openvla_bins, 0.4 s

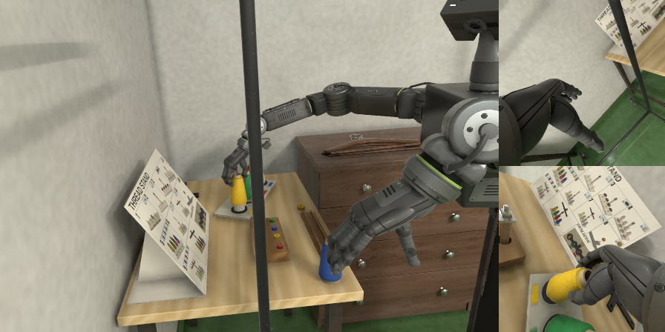R -44 54 1229, 6 92 38, -86 24 -44, 38, tips 12 11 104, 20 61 105, 6 62 105, -9 36 47, -18 35 43. L 162 122 468, 6 93 35, 99 -2 -11, 81, tips 13 10 103, 18 -89 104, 3 -90 105, -11 -90 102, -24 -88 86. Base. Camera 605, -6 -93 -35

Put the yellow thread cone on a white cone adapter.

128 136 131 128 128 128 72 128 128 128 128 128 128 128 128 128 128 128 128 128 128 128 128 128 128 128 128 128 255 128 128 128 128 128 128 128 128 128 128 128 128 128 128 128 128 128 128
